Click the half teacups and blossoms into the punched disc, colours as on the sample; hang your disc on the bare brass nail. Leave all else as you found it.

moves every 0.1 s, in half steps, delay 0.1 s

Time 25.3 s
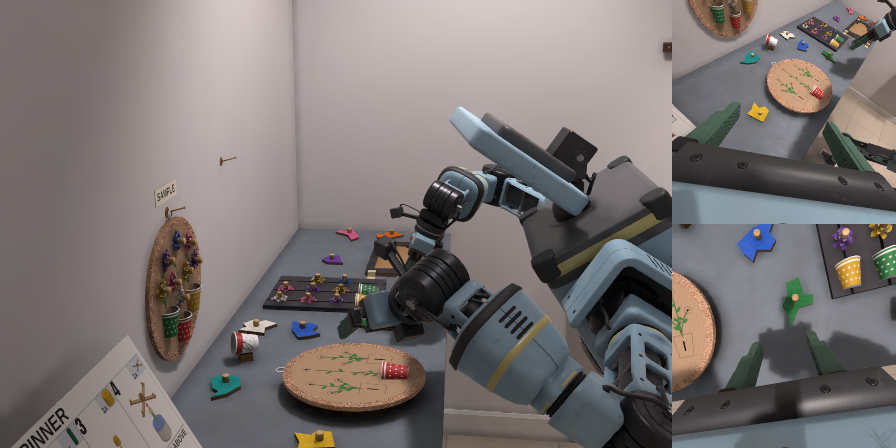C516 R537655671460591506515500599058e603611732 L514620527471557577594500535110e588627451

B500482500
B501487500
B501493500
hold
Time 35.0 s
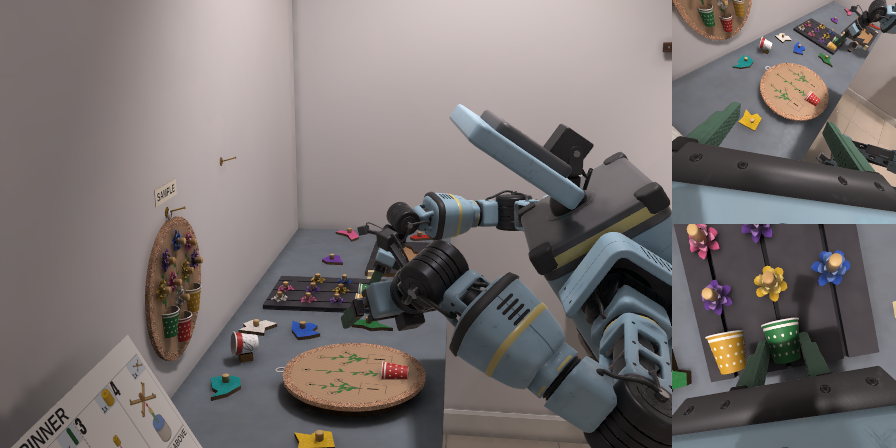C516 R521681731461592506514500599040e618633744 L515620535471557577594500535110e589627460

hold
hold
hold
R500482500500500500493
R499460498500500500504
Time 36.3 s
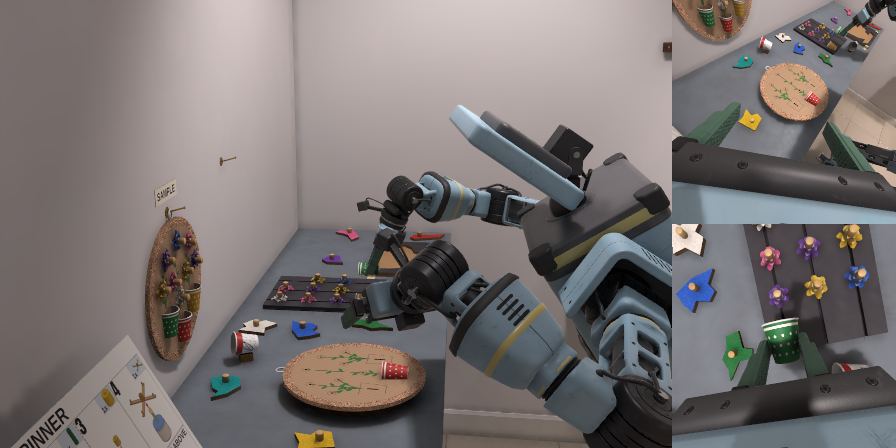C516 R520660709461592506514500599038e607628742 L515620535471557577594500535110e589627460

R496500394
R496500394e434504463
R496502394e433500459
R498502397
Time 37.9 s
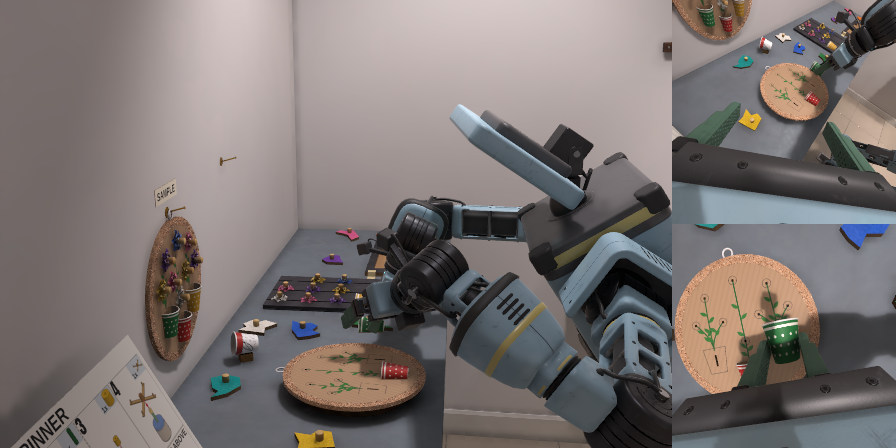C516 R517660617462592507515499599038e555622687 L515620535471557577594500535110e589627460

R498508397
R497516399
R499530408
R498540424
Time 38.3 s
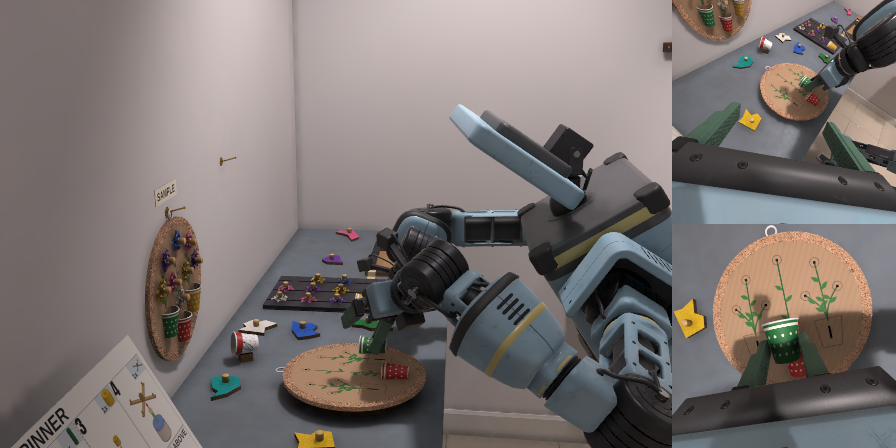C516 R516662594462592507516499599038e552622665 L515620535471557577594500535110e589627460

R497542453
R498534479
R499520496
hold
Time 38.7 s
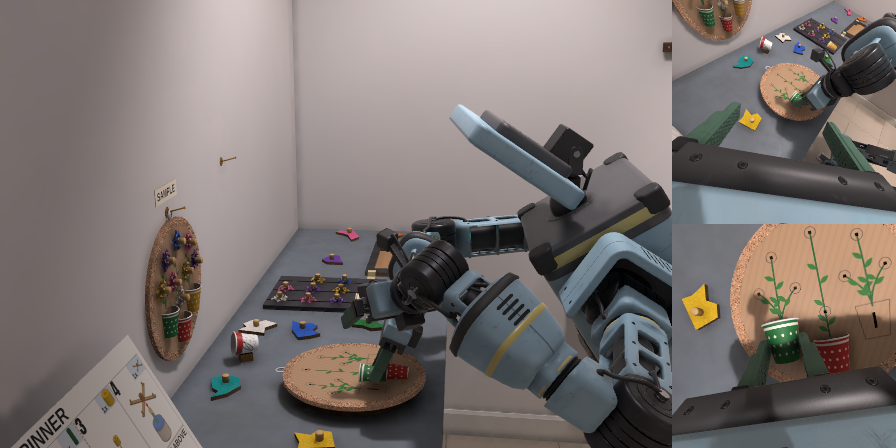C516 R516670583461592507516499599038e553626654 L515620535471557577594500535110e589627460

hold
hold
R500506500
R499518502
R499524504
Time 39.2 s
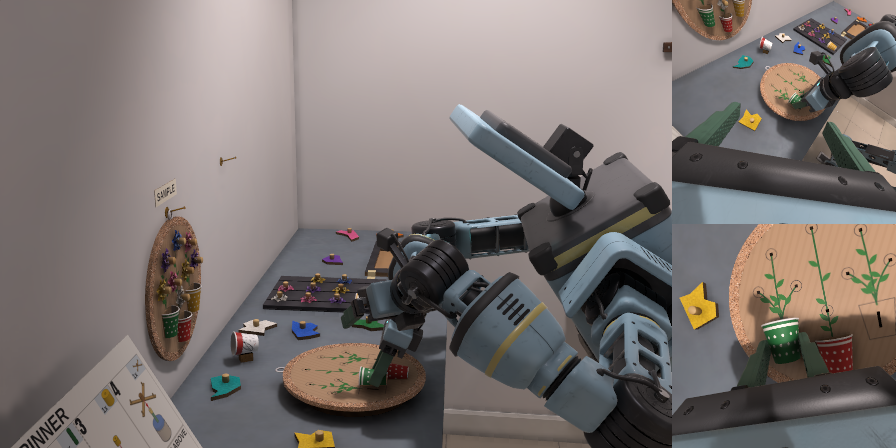C516 R516671583461592506515500599038e553627654 L515620535471557577594500535110e589627460

R499520502
R500514500500500500504
R500514500
R500514500
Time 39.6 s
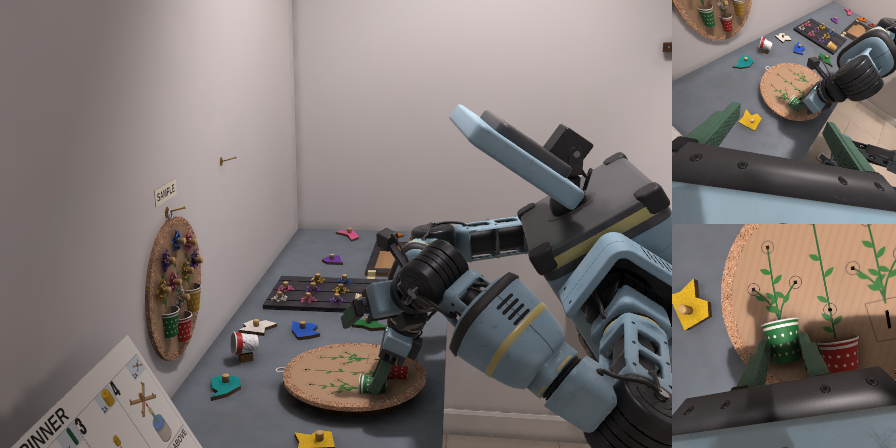C516 R516675583461592506515500599039e553629655 L515620535471557577594500535110e589627460

R500518500
R500520500
R500520500
R500522500
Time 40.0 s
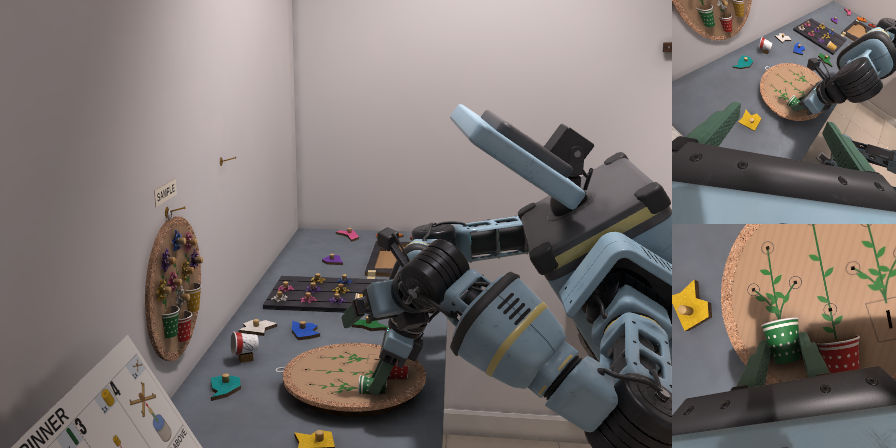C516 R516676583460591507515500599039e553629655 L516620536471557577594500535110e589627460

R500522500499498496500
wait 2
R500512500
R500504500
R500502500
R500500500499500498513
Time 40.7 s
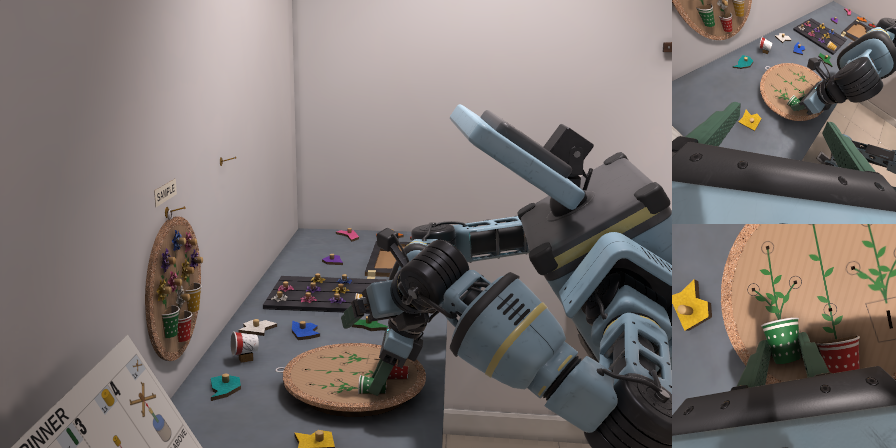C516 R516676583460592506515500599038e553629655 L515620535471557577594500535110e589627460

hold
hold
hold
R500498500
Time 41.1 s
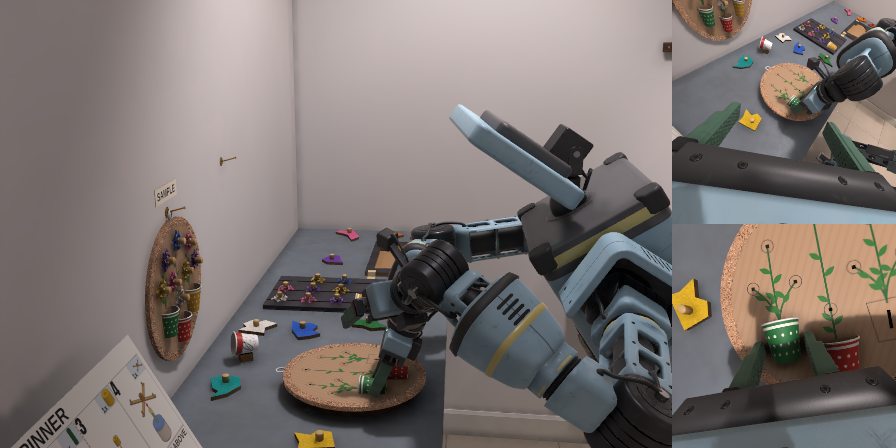C516 R516676583461592506515500599051e553629655 L515620535471557577594500535110e589627460

R500482500
R501462504
R501444525
R499438552
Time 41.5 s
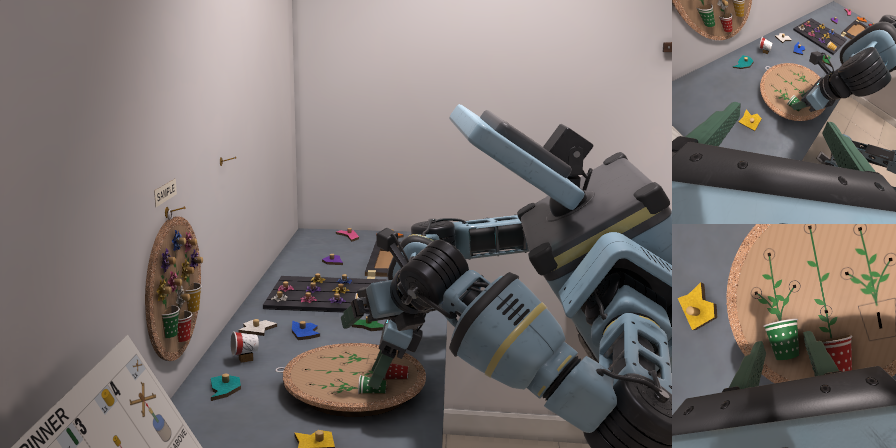C516 R516670584461592506515500599051e553627655 L515620535471557577594500535110e589627460

R500450577
R501468594502500501506
R502482605
R502492605
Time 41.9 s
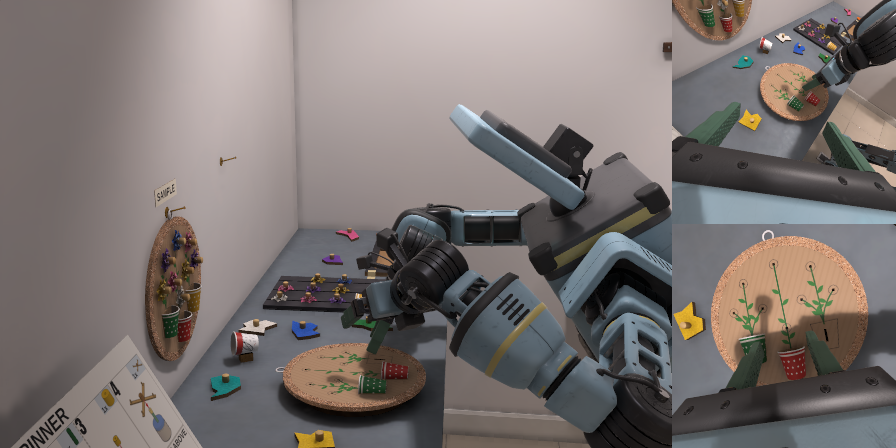C516 R516660602461592506515500599057e552622670 L515620535471557577594500535110e589627460

R502500605500500500500
R501500607
R502500605
R502502605502500501500
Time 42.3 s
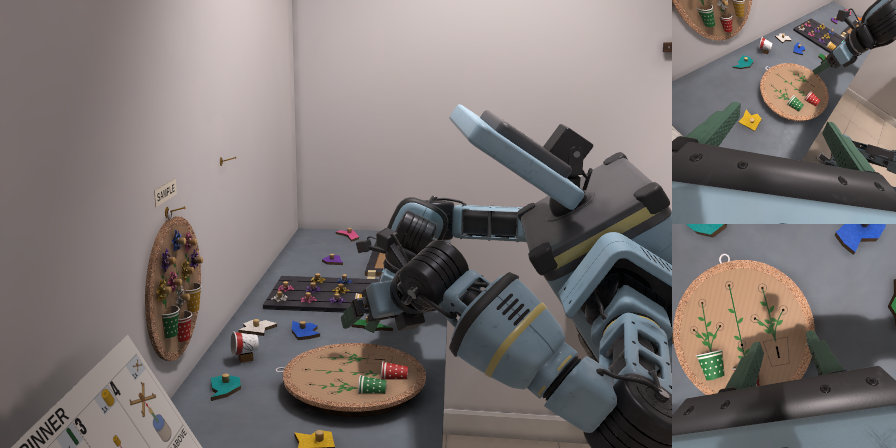C516 R516660625460592506515500599057e557623692 L515620535471557577594500535110e589627460

R502502605
R500500604499500502500e555498588
R499500606
R501500607
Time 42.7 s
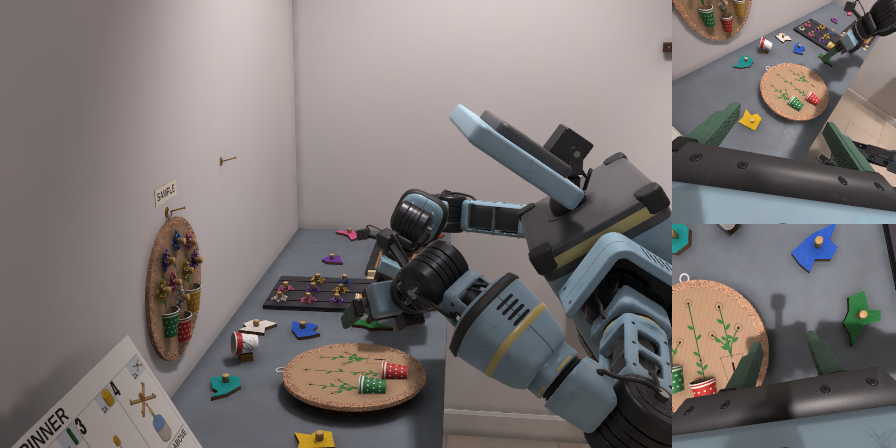C516 R517660648459591506515501599057e568624712 L515620535471557577594500535110e589627460

R501500607502500501500
R502500605
R502500605
R502500605e572496553
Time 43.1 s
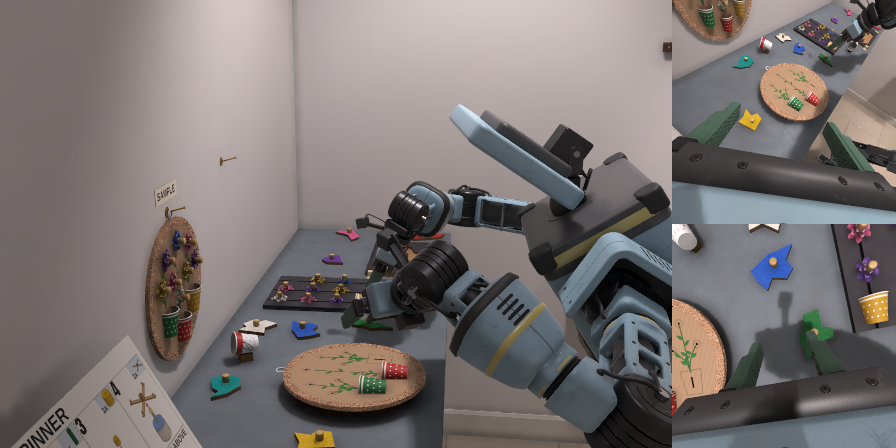C516 R517660671459591506515500599057e582625728 L515620535471557577594500535110e589627460

R502502605499500502500e574494547
R502504605
R501512602
R499524600502500501500
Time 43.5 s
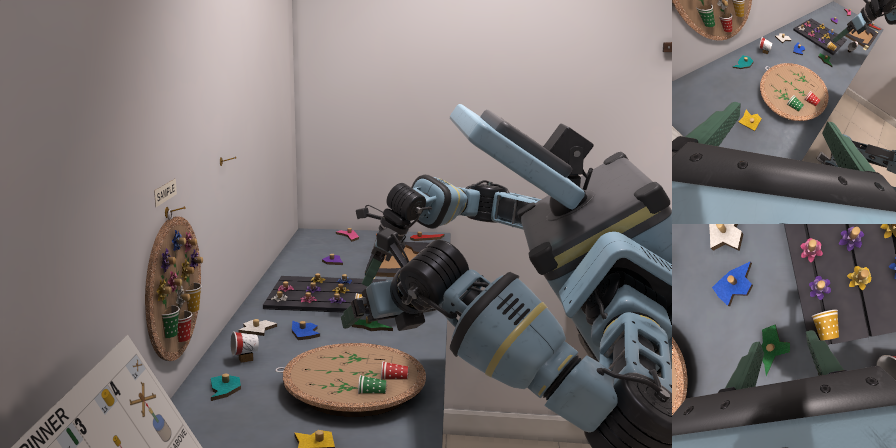C516 R517660695458590506514501599057e598624738 L515620535471557577594500535110e589627460

R501542586
R502556563
R502552536
R500540513
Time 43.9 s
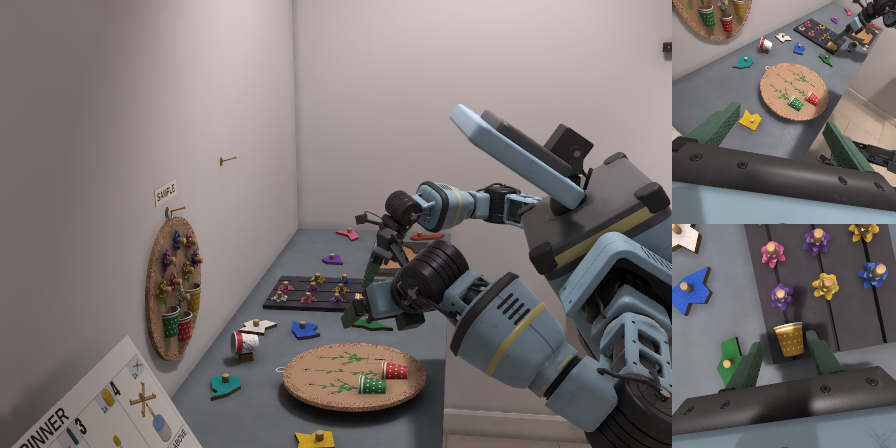C516 R518670711458590506514500599057e608627742 L515620535471557577594500535110e589627460

R499522502
hold
hold
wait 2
R501516498500500500495
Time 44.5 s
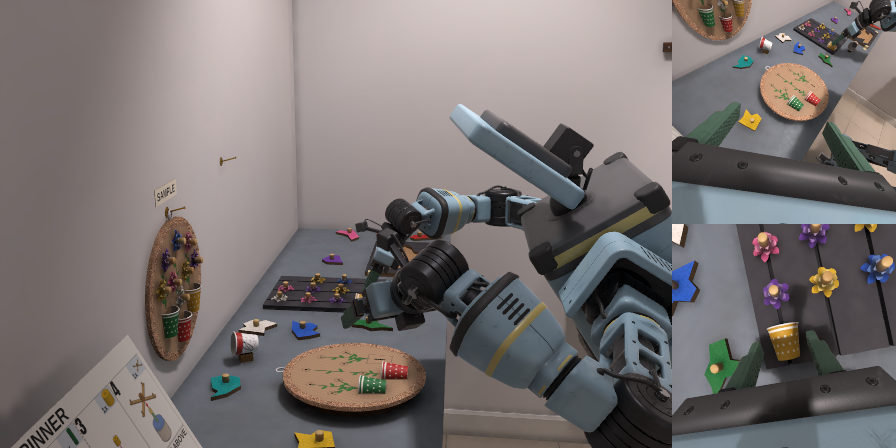C516 R518674712458590506515500599057e610629742 L515620535471557577594500535110e589627460

R501532498
R500536500
R500528500
R500516500e498500499
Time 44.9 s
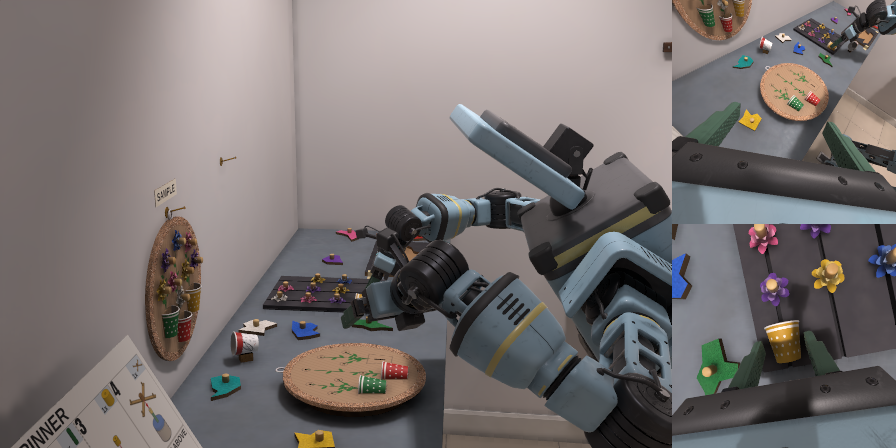C516 R518679712458590506515500599052e610630742 L515620535471557577594500535110e589627460

Re498496499
hold
R500498500500500500493
hold
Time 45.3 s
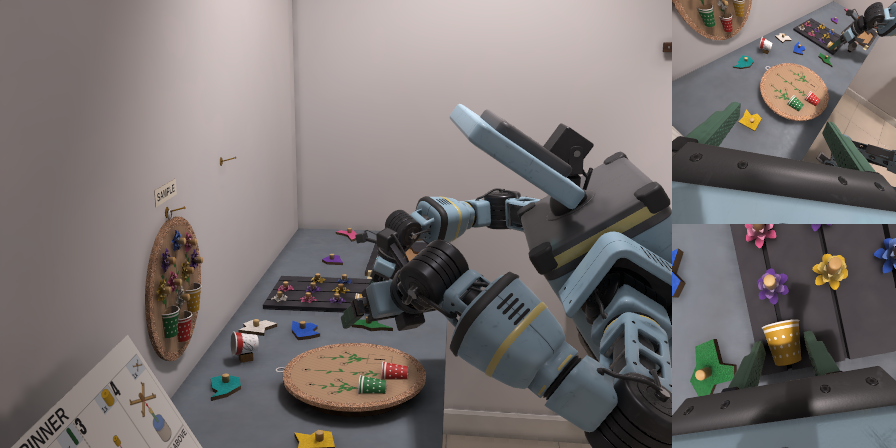C516 R518681712458590507515500599052e610630742 L515620535471557577594500535110e589626460

R500500500499500502493
hold
R500500500500500500493
hold
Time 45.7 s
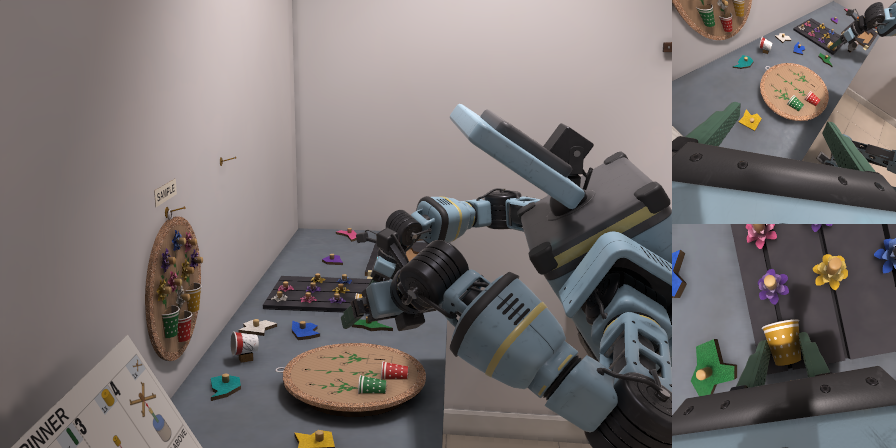C516 R518681712457590506515500599039e610630742 L515620535471557577594500535110e589627460

hold
hold
R500480500500500500493
R499458498500500500504
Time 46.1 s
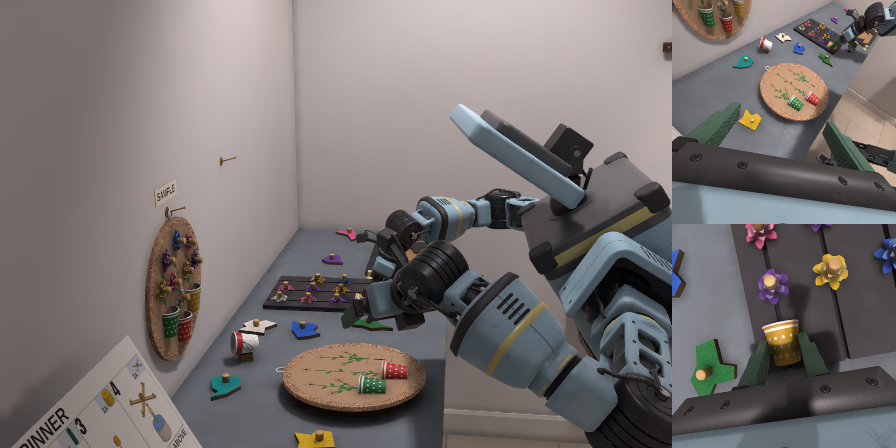C516 R518681712457590506515500599038e610630742 L515620535471557577594500535110e589627460

R499432489
R500416473
R501426442e466474490
R503450413
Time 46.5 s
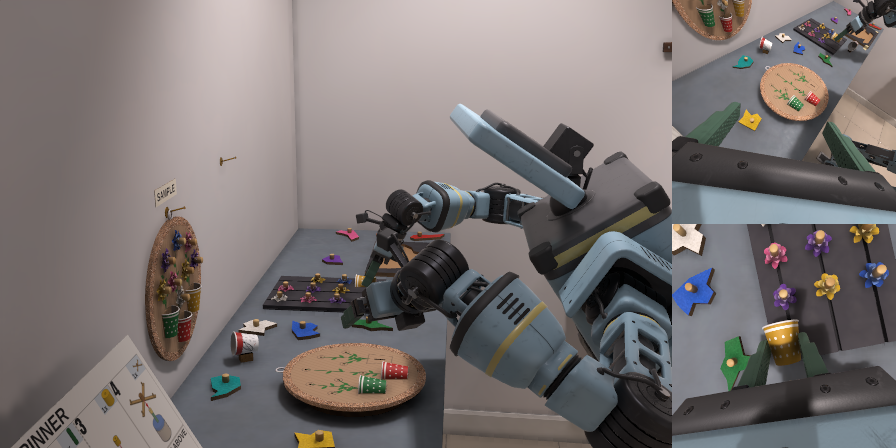C516 R517665708457590506515500599038e608627742 L515620535471557577594500535110e589627460

R502470396
R501484392
R502494390
R504498390
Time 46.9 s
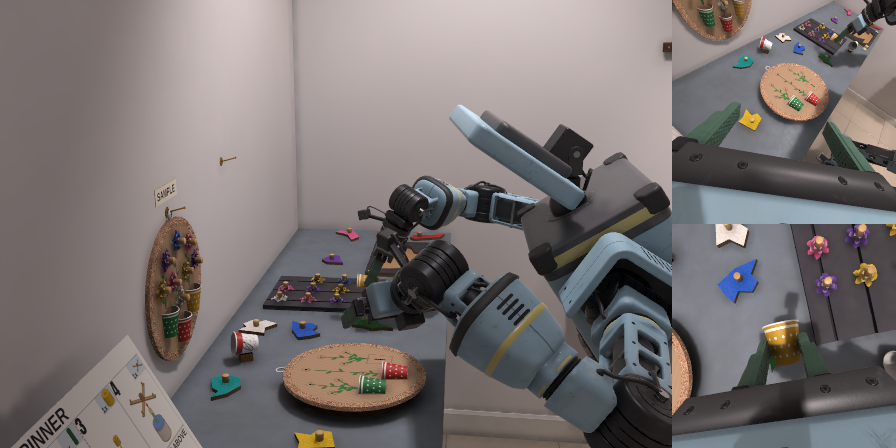C516 R518660685457590507515500599038e596625737 L515620535471557577594500535110e589627460

R504500390e428496449
R504502390e426494440
R502500390e428496434
R502500390e430498427
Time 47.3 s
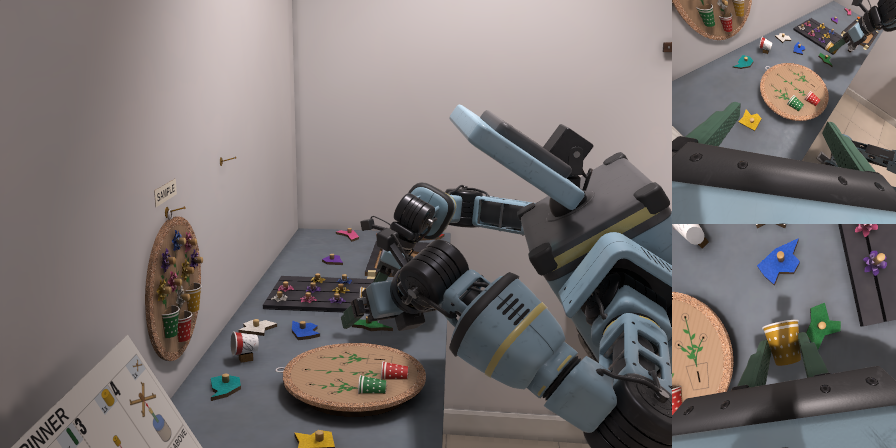C516 R519660661457590507515500599038e580624726 L515620535471557577594500535110e589627460

R504500389e432498419 Le496504501
R504502390500502500500e437498416
R503508392
R503514392
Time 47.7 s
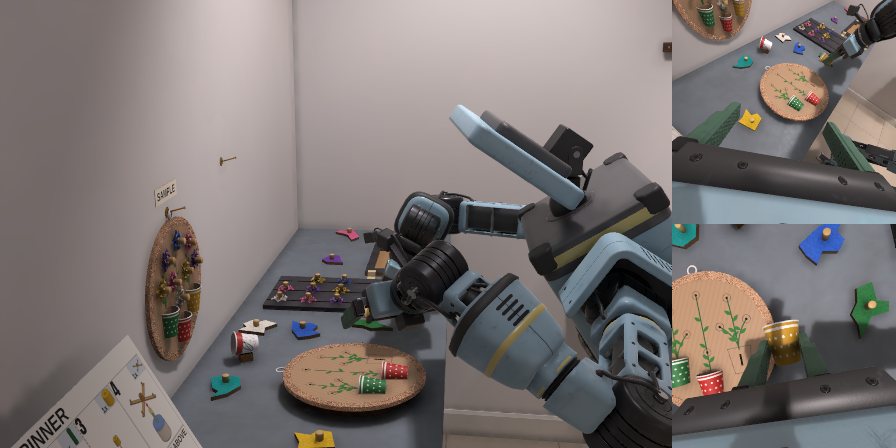C516 R519660637457590507516500599038e565624708 L515620535471557577594500535110e589627460

R502530402
R502542417
R501544448
R503538478
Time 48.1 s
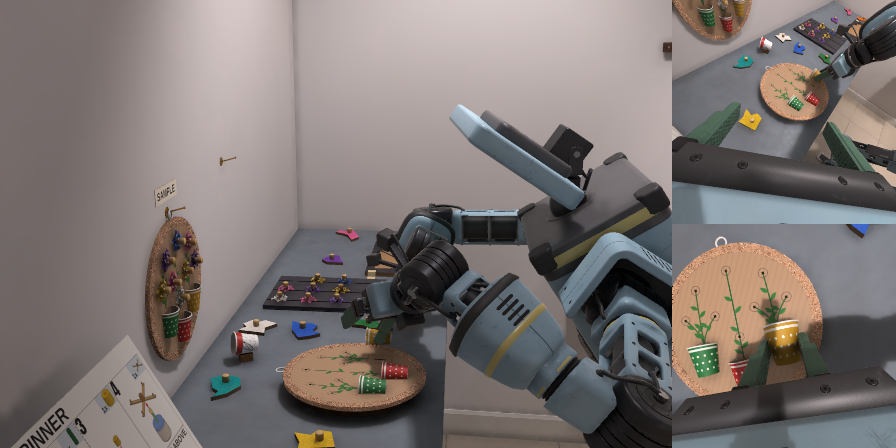C516 R520667617458590507516499599037e556627690 L515620535471557577594500535110e589627460

R502522494
hold
R500500500
hold
R500502500
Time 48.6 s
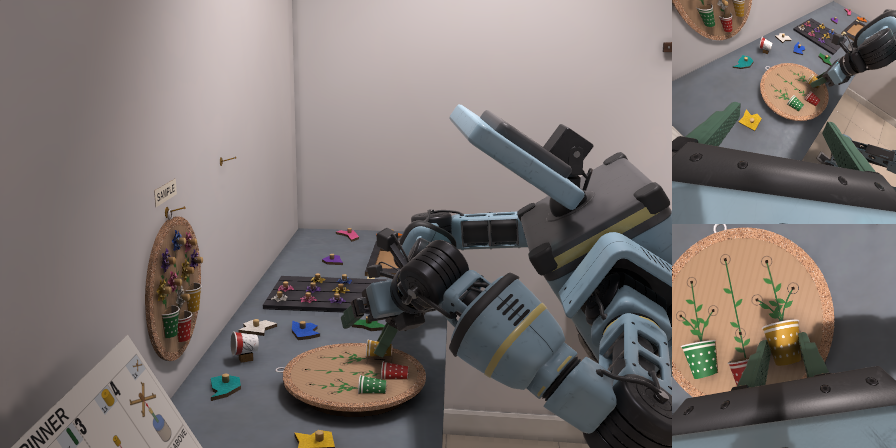C516 R520671616457590507516500599038e556630687 L515620535471557577594500535110e589627460

R500510500
R501518502
R501520502
R500516500
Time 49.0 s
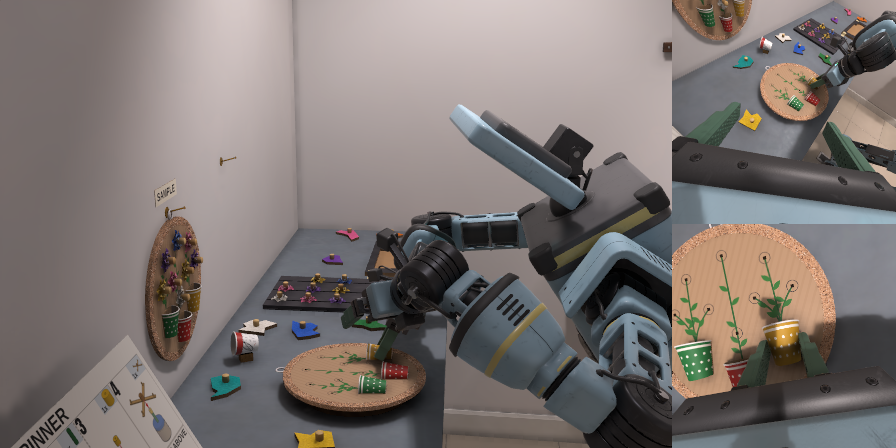C516 R520674616457590507516500599038e556631687 L515620535471557577594500535110e589627460

R500514500
R500514500
R500518500
R500520500
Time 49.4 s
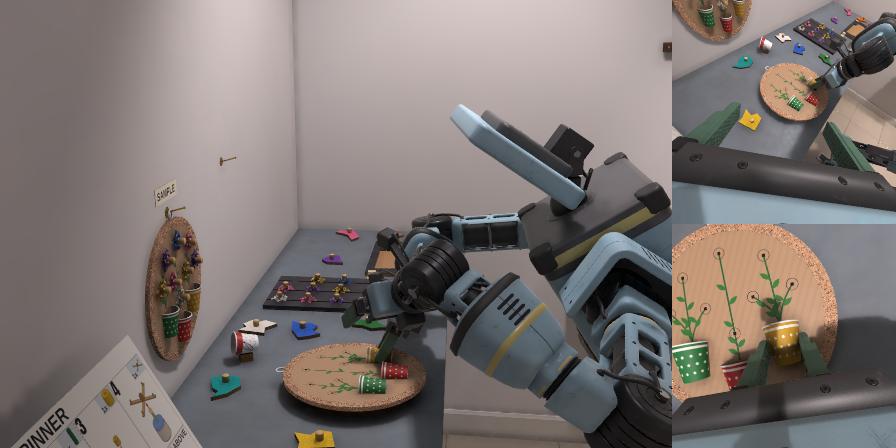C516 R520675616456590507516500599038e556632688 L516620535471557577594500535110e589627460

R502522501
R500522500
hold
R500524500499500496500
hold
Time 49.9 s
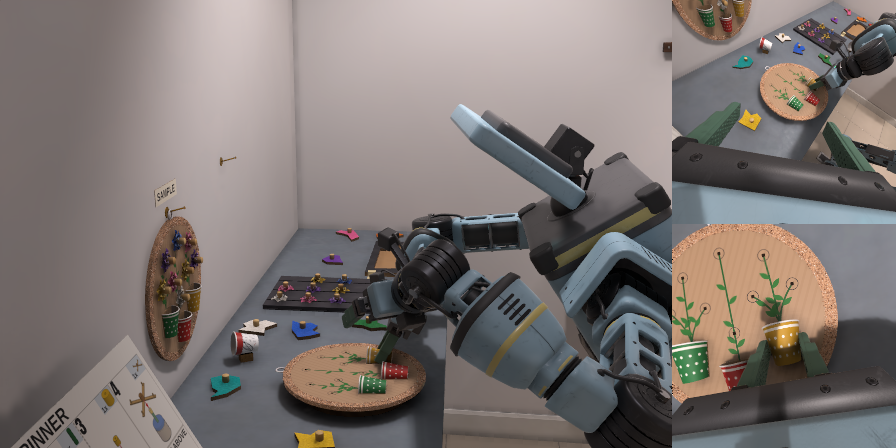C516 R520675616455589507516500599038e556632687 L516620535471557577594500535110e589627460

hold
R500512500
R500504500
R500500500
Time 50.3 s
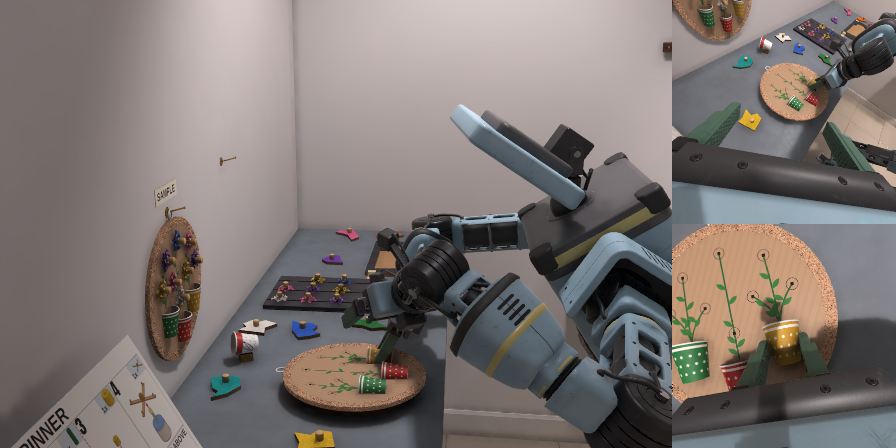C516 R520675616456590507516500599038e556632687 L516620535471557577594500535110e589627460

R500500500501500498513
hold
hold
hold
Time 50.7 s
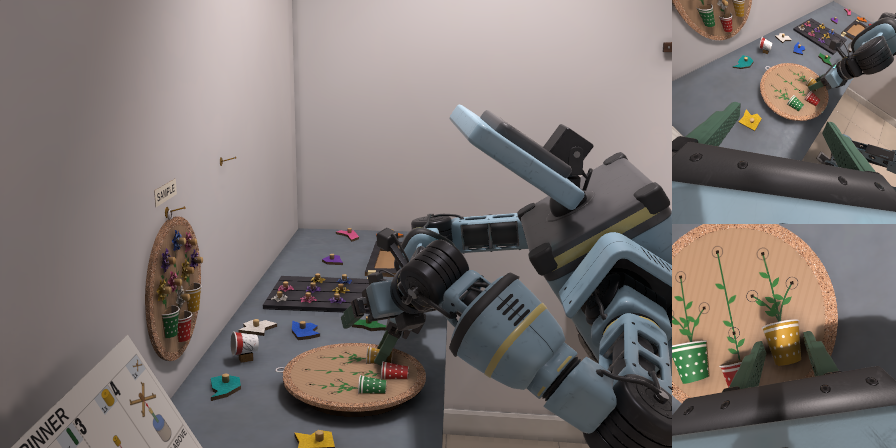C516 R520675616457590507516499599051e556632687 L515620535471557577594500535110e589627460

R500496500
R500482500
R499464504
R495448524499502502500
